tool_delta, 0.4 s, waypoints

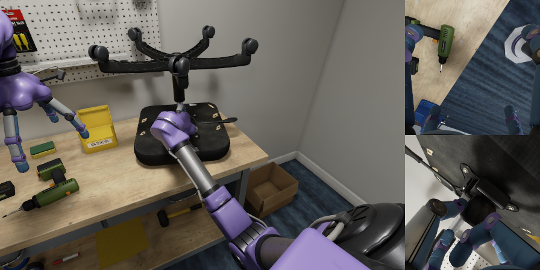R -84 509 778, 8 55 83, -100 -1 10, 45, tips 0 -25 184, -26 0 113, 3 40 176, -65 0 179. L -436 347 481, 0 100 0, 98 0 21, 195, tips 0 110 179, 110 0 179, 0 -110 179, -110 0 179. Camera 667, 0 57 82, 100 0 0

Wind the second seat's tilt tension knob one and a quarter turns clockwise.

R504504499547500529485t500524488i500500500m496476492r500500500 L501500500500500500500
